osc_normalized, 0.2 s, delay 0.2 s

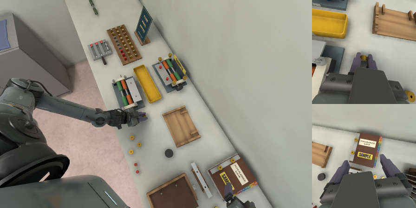R 330 -300 202, 57 0 -82, 0 -100 0, 94. L 348 264 25, 63 -33 -70, -46 -89 0, 22. Base. Head 42 69. Camera 202 37 902, 27 24 -93, 66 -75 0

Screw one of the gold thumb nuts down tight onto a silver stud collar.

[0.000, 0.000, 0.000, 0.000, 0.000, 0.000, -1.00, -0.012, 0.002, 0.162, 0.106, 0.207, 0.023, 1.00, 0.000, 0.000, 0.000, 0.000, 0.000]
